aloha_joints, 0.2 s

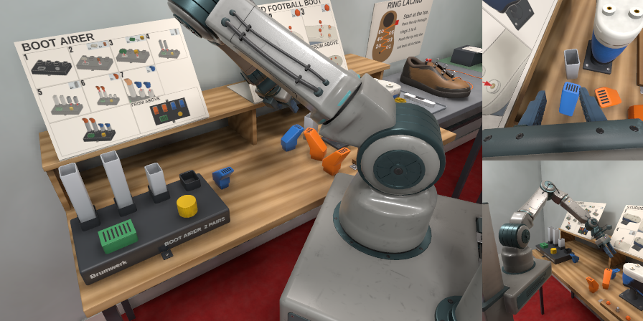R joints -6 54 -57 113 15 16 60, 411 -409 162, -16 -65 -74, -97 24 0, 50. Torso joints 577. Base. Camera 80 495 603, 41 -72 -56, -88 -46 -5
[-0.098, 0.951, -0.997, 1.968, 0.259, 0.271, 1.041, 0.46, 0.577, 0.000, 0.000, 0.000]

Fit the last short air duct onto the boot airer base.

[0.035, 0.977, -0.964, 1.952, 0.229, 0.125, 0.981, 0.46, 0.577, 0.000, 0.000, 0.000]
